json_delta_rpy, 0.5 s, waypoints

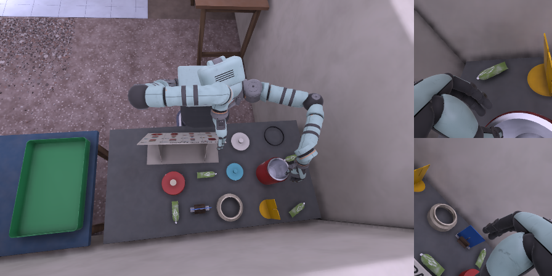R 405 -1 385, 0 0 -100, 100 0 0, 81, tips 13 -10 103, 18 89 104, 3 90 105. L 571 380 185, 0 -31 -95, -69 -69 22, 25, tips 13 -21 105, 20 -58 105, 5 -58 105. Base. Camera 671 -156 1172, -31 12 -94, 9 99 10

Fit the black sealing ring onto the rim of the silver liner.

{"right": {"position": {"x": 0.0, "y": -0.1, "z": 0.0}}, "left": {"position": {"x": 0.0, "y": 0.0, "z": 61.6}, "thumb": {"thumb_x": 0.1, "thumb_y": -0.1, "thumb_z": 0.0}, "index": {"index_x": -0.1, "index_y": 0.6, "index_z": 0.0}, "middle": {"middle_x": 0.0, "middle_y": 0.1, "middle_z": 0.0}}, "base": {"forward": 0.1, "left": 0.0, "turn_left": 0.0}}
